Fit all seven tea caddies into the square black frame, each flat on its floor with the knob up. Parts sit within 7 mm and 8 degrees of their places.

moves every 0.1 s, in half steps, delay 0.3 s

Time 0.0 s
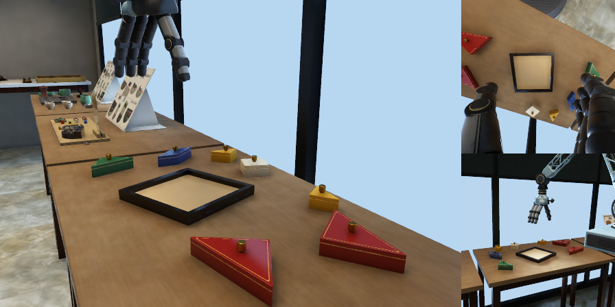C515 R459512462500600499426500568153t500408676i530590678m500590678r470590678e418369382

hold
Ri500503499r500503499
Ri500513494r500513494
Ri500520490r500520490
Ri500528483r500528483
Ri500522485r500522485
Ri500512491r500512491
Ri500506495r500506495
Ri500503497r500503497
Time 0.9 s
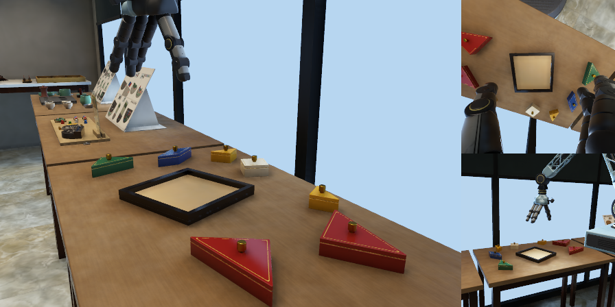C515 R459512462500600499426500568153t500407676i530615665m500590678r470615665e418369382

hold
R504504495500502500500t500504500m500497500
R510510485500504500500t500507500m500493500
R521522467500508500500t500510500m500490500
R531536450500514500500t500510500m500490500
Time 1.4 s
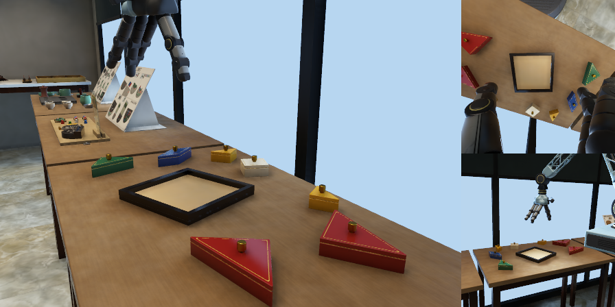C515 R459512461500600500426500568153t500407676i530622660m500590678r470622660e418369382

R540546434500518500500t500510499m500490499
R545552425500520500500t500508499m500490499
R547554424501520498500t500507500m500489500
R547556424501520498500t500506500m500489500
R547554424500520500500t500507500m500489500
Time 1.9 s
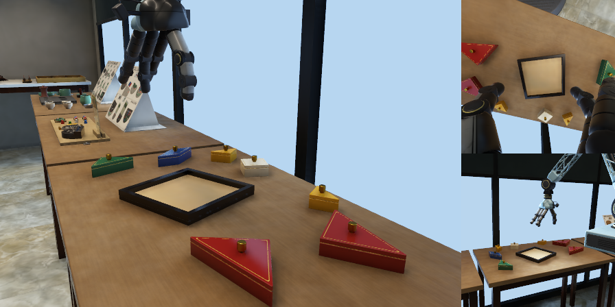C515 R467521449499600499435500576129t500422676i530621660m500574678r470621660e422371380

R545554425500520500500t500507500m500489500
R547554424501522498500t500508499m500489500
R547554424499522497500t500508499m500489500
R546554423498520499500t500509500m500488500
R546554423500520500500t500509500m500488500
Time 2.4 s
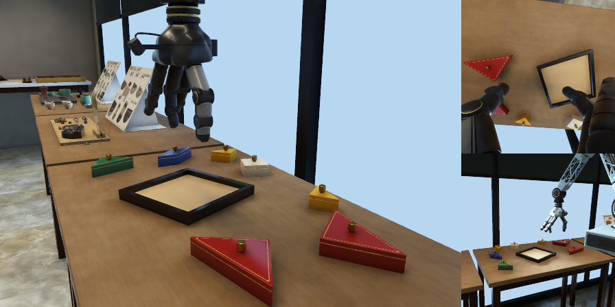C515 R479537428499600500451500587104t500431676i530621660m500558678r470621660e432375376

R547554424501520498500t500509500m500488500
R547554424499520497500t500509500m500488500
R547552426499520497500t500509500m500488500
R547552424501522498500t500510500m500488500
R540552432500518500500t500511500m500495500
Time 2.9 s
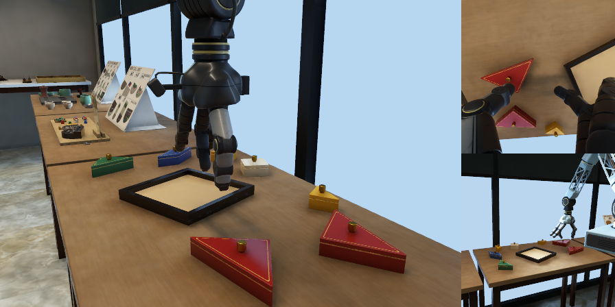C515 R493552407500600500469500595074t500443676i530621660m500541678r470621660e444383371

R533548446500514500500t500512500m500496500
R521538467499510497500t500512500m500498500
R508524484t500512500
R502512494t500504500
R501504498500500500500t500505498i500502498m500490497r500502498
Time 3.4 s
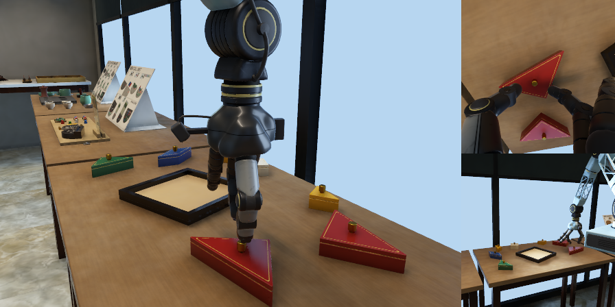C515 R503566390499600500486500599048t500458676i530621660m500529678r470621660e456393364

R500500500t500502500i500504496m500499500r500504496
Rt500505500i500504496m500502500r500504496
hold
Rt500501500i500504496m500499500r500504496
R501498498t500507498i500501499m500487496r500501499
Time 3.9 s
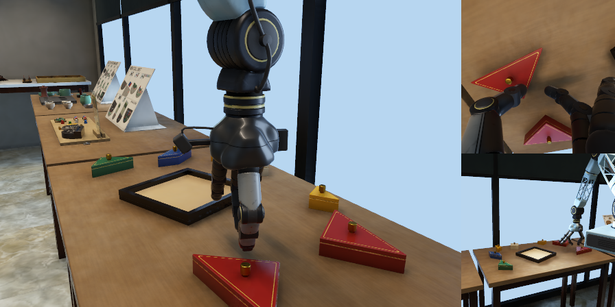C515 R504568388500600500487500599034t500466675i530620661m500523677r470620661e458395364

R500494487500506500500t500501500i500504496m500499500r500504496
R502490473500512500500m500504501
R501488451500520500500t500499501i500505496r500505496
R503490435500528500500
R503498435500528500500i500505496r500505496
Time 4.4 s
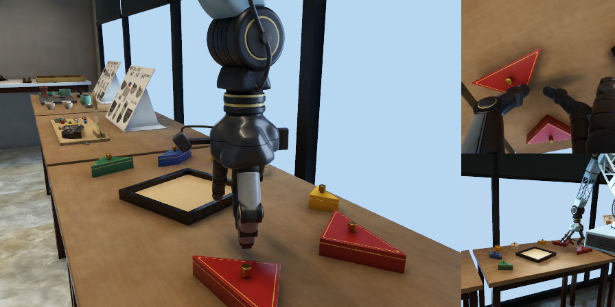C515 R504567387500600500490500599027t500471675i530619662m500521676r470619662e458395364

R502506448500522500500i500504496r500504496
R502510471500512500500
R500508487500506500500
R500504496
hold
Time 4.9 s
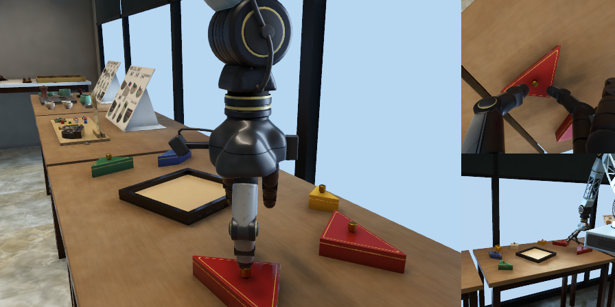C515 R505567372500600500512500599033t500471676i530624658m500527678r470624658e457393357

hold
R500502500
R500510500t500503500m500497500
R500520500t500505500m500496500
R500526500499500502500
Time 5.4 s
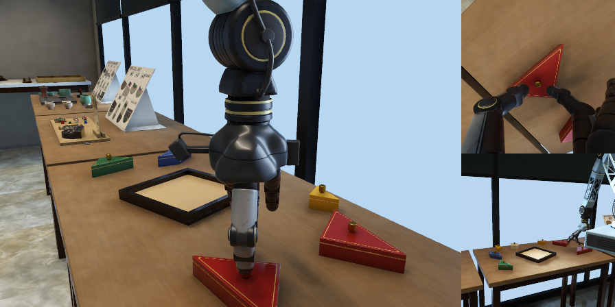C515 R505568371500600500513500599033t500471676i530625657m500527678r470625657e458394356

R500526500t500505500m500496500
R500520500t500505500m500496500
R500512500m500496500
R500506500t500504500m500496500
Rt500504500m500496500
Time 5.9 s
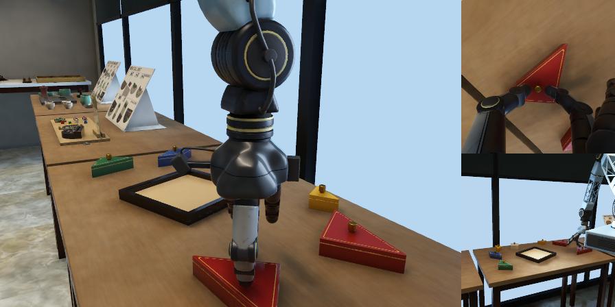C515 R505574371499600500513501599023t500476676i530625657m500522678r470625657e461398357

Rt500504500m500496500
Rt500504500m500499500
Rt500505500m500501500
hold
R499504502t500502500m500499500
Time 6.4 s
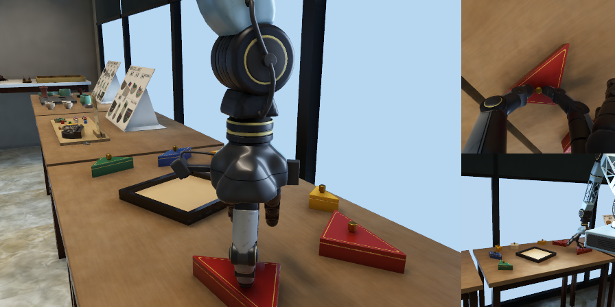C515 R505574371499600499513501599015t500480676i530625657m500518678r470625657e462398358

Rt500506497i500497503m500489496r500497503
R499504504t500513494i500493506m500478491r500493506
R494496515503498499500t500518492i500493506m500472487r500493506
R487486529i500492506r500492506
R474468552500494500500i500492506r500492506
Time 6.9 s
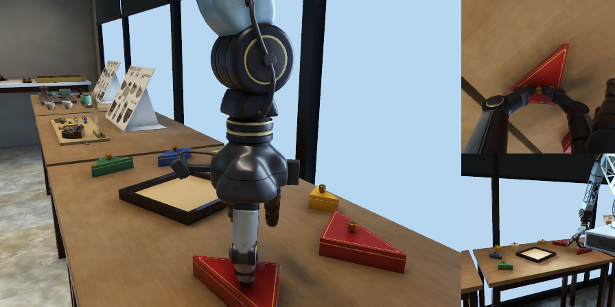C515 R505574371499600499513501599010t500483675i530624658m500516677r470624658e462398358

R463454576500492500500i500492506r500492506
R455454592500492500500i500492505r500492505
R453464598500492500500i500492505r500492505
R452480600500490500500i500492505r500492505
R452492602501490503500i500492505r500492505
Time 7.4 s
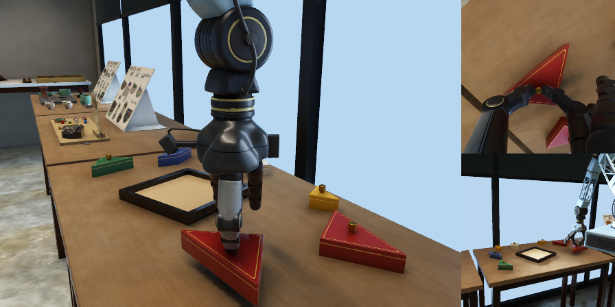C515 R499567384500600500509500600008t500484675i530612667m500515677r470612667e456393364

R452496602501490503500i500492504r500492504
R452498600500490500500
R452500602500490500500
R452500602502490501500i500496502r500496502
R452498600502490501500
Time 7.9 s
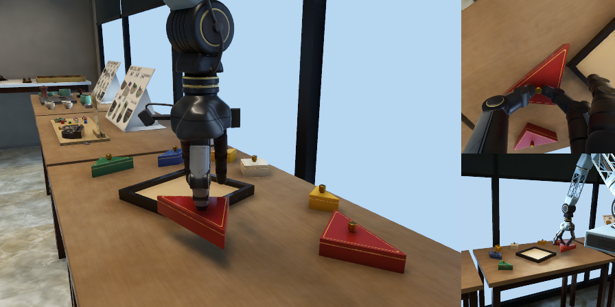C515 R486563412499600500499500600008t500484675i530599674m500515677r470599674e448389381

R452498600500490500500
R452498600500490500500
R454500596502492501500
R462504580502494501500
R471510562500494500500
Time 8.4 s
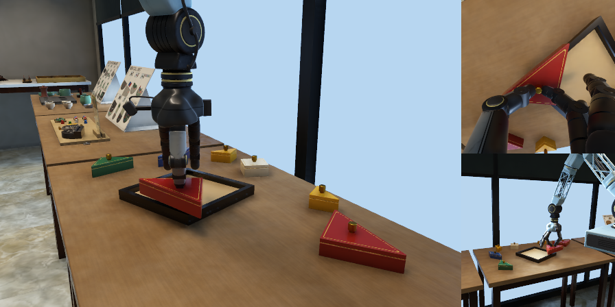C515 R472563439500600499490501600008t500484675i530594677m500515677r470594677e440390399

R482512536
R493508514503498499500
R499502504
R500500500
hold
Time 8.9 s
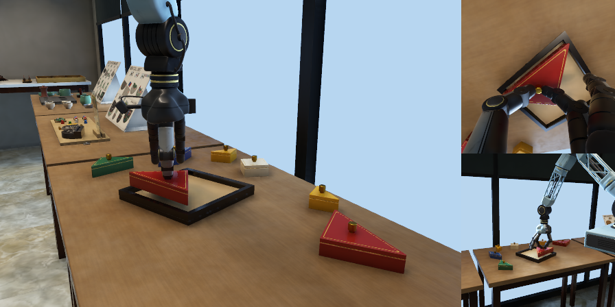C515 R464566456500600499485501599008t500484675i530594677m500515677r470594677e435393412

hold
R499502497497500501500
R499508497
R499514497
R499516497
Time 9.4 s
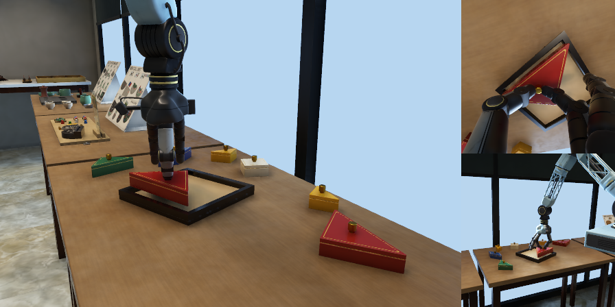C515 R464566456500600500485500599008t500484675i530594677m500515677r470594677e435394412

R499518497
R501518498
R501510498
hold
hold
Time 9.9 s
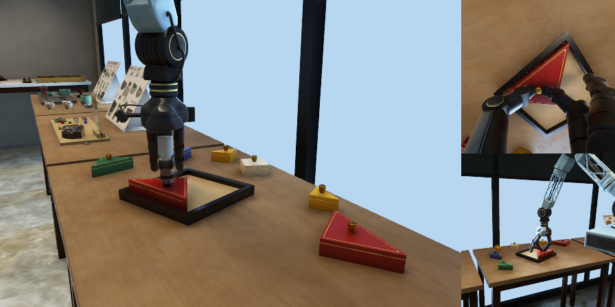C515 R464570455499600499485501599008t500484675i530594677m500515677r470594677e436396414

Rt500513495m500480492
Rt500504499m500493498
Rt500499500m500501500
hold
Rt500499499
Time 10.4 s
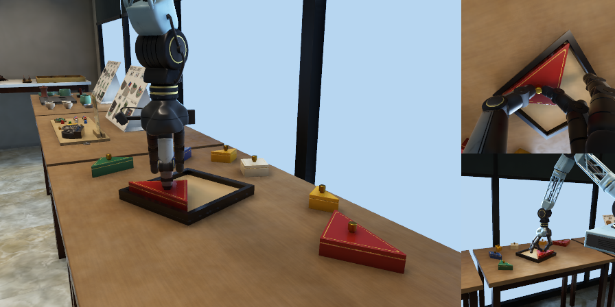C515 R464571455499600499485501599009t500484675i530594677m500515677r470594677e437397415

Rm500500499
Rt500497500m500502500
Rt500497500m500503500
R500498500t500498500m500502500
R500492500t500495500i500513493m500505500r500513493
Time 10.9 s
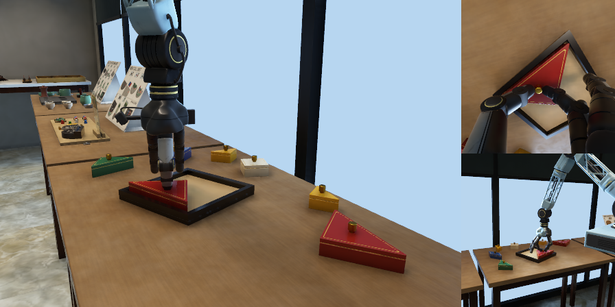C515 R464571455499600499485501599013t500481675i530594677m500518677r470594677e437397414

R501484498t500492500i500519490m500507500r500519490
R511470493498502499500t500492501i500523485r500523485
R525460486498506499500
R548464473500512500500i500506495m500502501r500506495
R570476460499516502500i500505496r500505496
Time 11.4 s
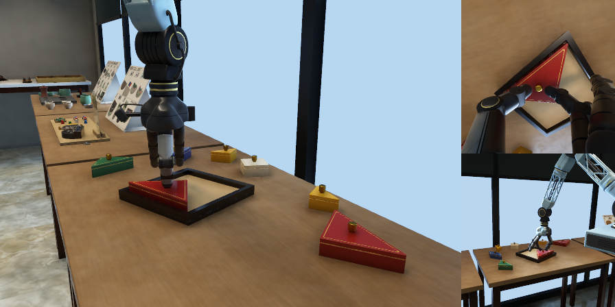C515 R464569455500600499485501599026t500475675i530609669m500524677r470609669e436396414

R586488453499520502500
R591496450500522500500i500506495r500506495
R592498449501520498500
R594500447500520500500i500505496r500505496
R594500447500522500500i500505496r500505496
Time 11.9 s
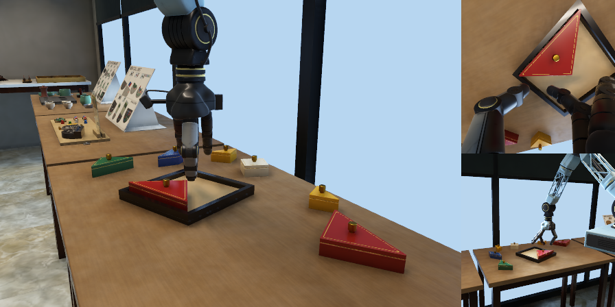C515 R481562446499600499499501600033t500471676i530617664m500527678r470617664e440393404

R594500447500522500500i500505496r500505496
R592500449501522498500i500504497r500504497
R592500449501522498500
R593500449501522498500
R592500449500522500500
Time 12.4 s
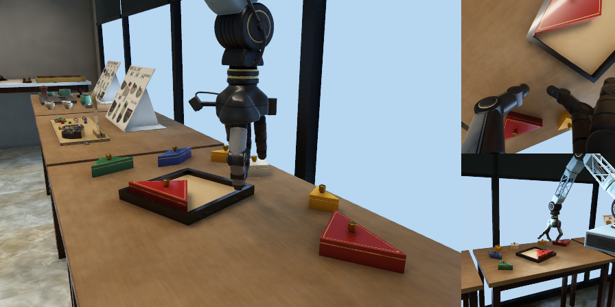C515 R507562432499600499519501598033t500471676i530623659m500527678r470623659e451398394

R592500447500520500500
R592502447501520498500
R593504449501522498500
R588510452501520498500
R575520459501516498500
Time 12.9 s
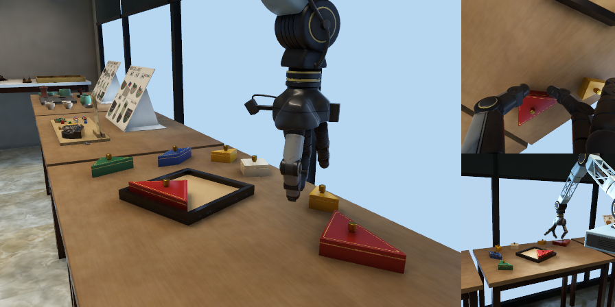C515 R533562418498600499539501592033t500471676i530624658m500527678r470624658e462406386

R556526470501514498500
R532522482499508497500
R514514492
R503506499
R500502500500500500500
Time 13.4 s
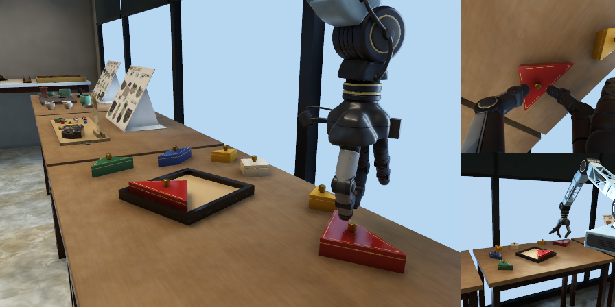C515 R553566407499600500554501584033t500471676i530624658m500527678r470624658e472418380

hold
hold
hold
hold
R500510500t500504500m500496500
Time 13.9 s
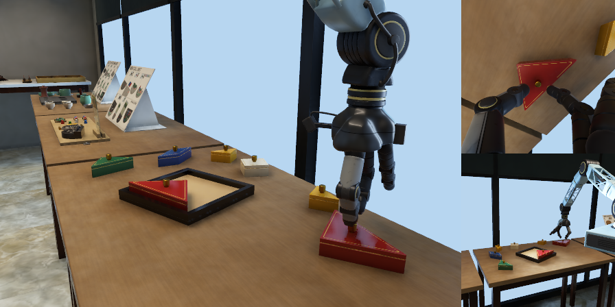C515 R553568406499600500554501584033t500471676i530624658m500527678r470624658e473420380

R500520500501500498500t500505500m500494500
R500526500t500505500m500494500
R500524500t500505500m500494500
R497520501t500505500m500494500
R497514501t500505500m500494500
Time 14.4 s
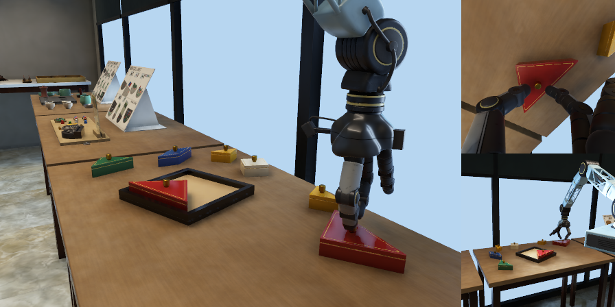C515 R554571406500600500554500584026t500474676i530624658m500523678r470624658e473421380

Rt500505500m500494500
Rt500505500m500495500
Rt500505500m500499499
Rt500506497i500499500m500489495r500499500
Rt500512494i500496503m500478490r500496503
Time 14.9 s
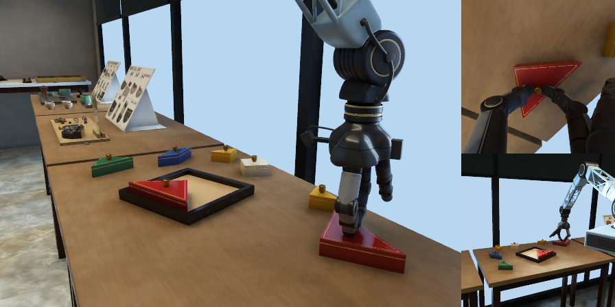C515 R553574406500600500554500584013t500480676i530624658m500516679r470624658e475424381

Rt500517492i500493506m500470485r500493506
R499500502i500493505r500493505
R491492507500494500500t500517493i500494504r500494504
R476480519500484500500i500495504r500495504
R455460536500470500500i500492505r500492505
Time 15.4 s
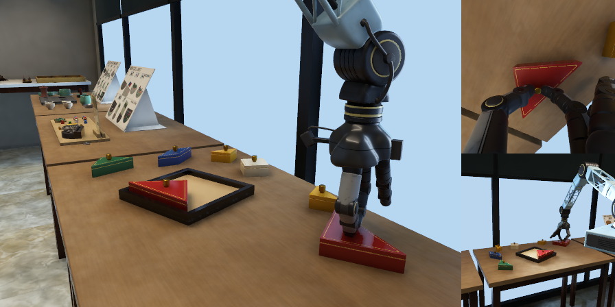C515 R553574406500600500554500584009t500482675i530615665m500514678r470615665e475424381

R436442551500458500500
R422430561500450500500
R416430567500446500500i500495503r500495503
R415440569500444500500
R415456569499444502500
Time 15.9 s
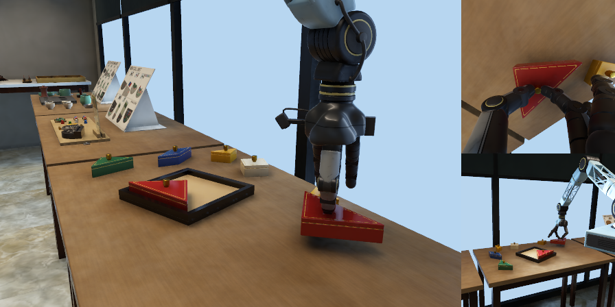C515 R542565415500600500530500595008t500482675i530605672m500514678r470605672e469415382

R413474568499444502500
R412488570499444502500
R414496571499444502500
R415498569499444502500
R415500569500444500500
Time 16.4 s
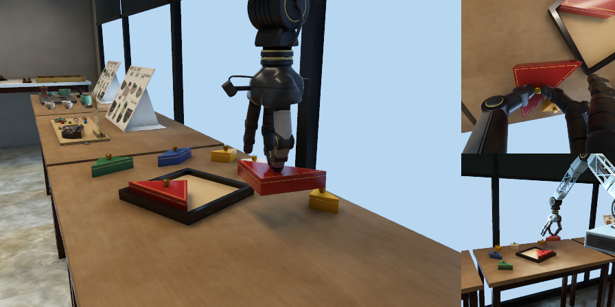C515 R518553434501600500477500597008t500482675i530601674m500514678r470601674e457399385

R416500567500444500500
R413498568499444502500
R415498569501444503500
R413500568501444503500
R416500567500444500500
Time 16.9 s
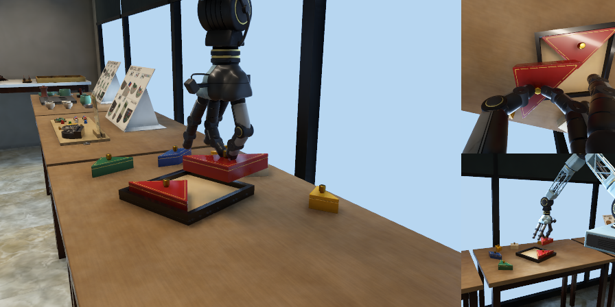C515 R495553453501600500430501571008t500482675i530601674m500514678r470601674e450396391

R415508569500444500500
R416516565500446500500
R431528553502456501500
R448532543502466501500
R469526525500480500500
